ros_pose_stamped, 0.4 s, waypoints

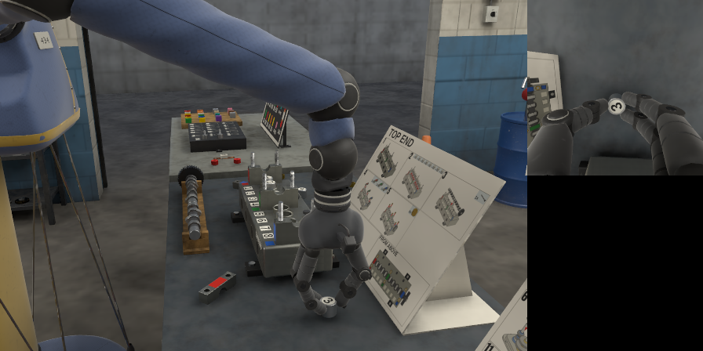R 752 -619 38, 0 0 -100, -100 -6 0, 20, tips 0 -22 176, 15 20 178, -15 20 178. Base. Camera 561 -1335 513, 10 94 -31, 99 -11 -2
pose: {position: {x: 0.7524, y: -0.6194, z: 0.0379}, orientation: {x: -0.726, y: 0.687, z: -0.001, w: 0.002}}
gripper: {position: 0.0196}
thumb: {thumb_x: 0.0000, thumb_y: -0.0221, thumb_z: 0.1759}
index: {index_x: 0.0152, index_y: 0.0203, index_z: 0.1776}
middle: {middle_x: -0.0152, middle_y: 0.0196, middle_z: 0.1777}
base: {forward: 0.0000, left: 0.0000, turn_left: 0.000}

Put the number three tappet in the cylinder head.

pose: {position: {x: 0.7519, y: -0.6145, z: 0.1192}, orientation: {x: -0.726, y: 0.687, z: -0.001, w: 0.002}}
gripper: {position: 0.0047}
thumb: {thumb_x: 0.0000, thumb_y: -0.0134, thumb_z: 0.1725}
index: {index_x: 0.0152, index_y: 0.0133, index_z: 0.1754}
middle: {middle_x: -0.0152, middle_y: 0.0115, middle_z: 0.1757}
base: {forward: 0.0001, left: 0.0000, turn_left: 0.000}
